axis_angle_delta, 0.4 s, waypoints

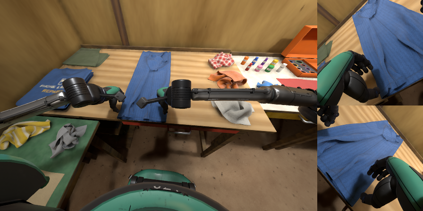R 422 23 888, 2 1 -100, 94 34 2, 46, tips 15 17 124, 21 77 125, 4 78 125, -12 78 122, -28 80 109. L 415 227 886, 1 0 -100, -100 1 -1, 45, tips 15 -17 124, 21 -77 125, 4 -77 125, -13 -78 122, -28 -79 109. Base. Head 6 46. Camera 135 8 1281, 59 7 -80, 10 -99 -1

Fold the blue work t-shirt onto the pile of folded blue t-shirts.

right position: 0.0 1.6 -0.1; rotation: -0.11 0.05 -0.99 0.5; gripper: 4.6; thumb: 0.0 0.0 0.0; index: 0.0 0.0 0.0; middle: 0.0 0.0 0.0; ring: 0.0 0.0 0.0; little: 0.0 0.0 0.0
left position: 0.0 1.7 0.0; rotation: 0.63 0.49 -0.60 0.2; gripper: 4.5; thumb: 0.0 0.0 0.0; index: 0.0 0.0 0.0; middle: 0.0 0.0 0.0; ring: 0.0 0.0 0.0; little: 0.0 0.0 0.0
base: 0.0 -1.6 0.3
